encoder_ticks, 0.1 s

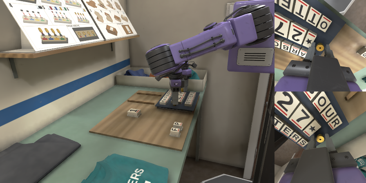R joints 79 55 73 124 -86 -85 35, 374 -176 63, 0 0 -100, 89 -46 0, 34. L joints 71 29 81 113 -84 -96 -42, 365 36 62, 0 0 -100, -37 93 0, 35. Torso joints 794. Base. Camera 118 952 452, 43 -84 -33, -90 -44 -5
2949,2679,2873,3455,1073,1078,2443,34,2857,2382,2970,3337,1095,956,1567,35,794,0,0,2048

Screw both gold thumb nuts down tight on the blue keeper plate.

2944,2679,2879,3454,1074,1073,2000,34,2872,2379,2955,3337,1097,969,2029,35,794,0,0,2048
